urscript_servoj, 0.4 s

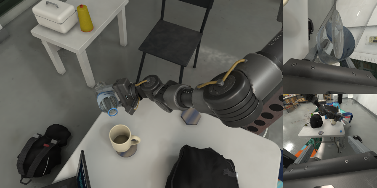R joints 50 37 -40 112 -65 16 -129, 465 -61 362, -9 92 -37, 98 14 12, 110. L joints 45 66 -93 86 23 -38 -17, 591 582 132, 83 32 -45, 52 -17 84, 64. Torso joints 812. Camera 270 911 826, 24 -49 -84, -89 -45 1
servoj([0.8688, 0.6432, -0.6950, 1.9499, -1.1265, 0.2876, -2.2479]) # right
rq_move(0) # right
servoj([0.7861, 1.1501, -1.6248, 1.5069, 0.3976, -0.6645, -0.3015]) # left
rq_move(108) # left
set_torso([0.812])

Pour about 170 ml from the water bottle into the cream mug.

servoj([0.8650, 0.6457, -0.6944, 1.9516, -1.1249, 0.2881, -2.2506]) # right
servoj([0.6963, 1.1000, -1.6508, 1.3927, 0.6719, -0.5046, -0.1661]) # left
rq_move(120) # left
set_torso([0.813])
